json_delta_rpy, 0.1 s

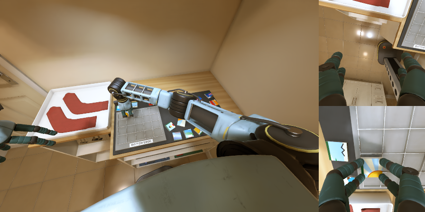R 523 23 59, 0 0 -100, -98 17 0, 29, tips 19 -23 131, 19 22 130, -19 22 130, -19 -23 130. L 362 331 282, 0 0 -100, 0 -100 0, 112, tips 19 66 131, 19 -66 131, -19 -66 131, -19 66 131. Base. Camera 121 -24 632, 54 -21 -82, -37 -93 0

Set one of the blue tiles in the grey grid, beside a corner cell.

{"right": {"grip": 0.12}}
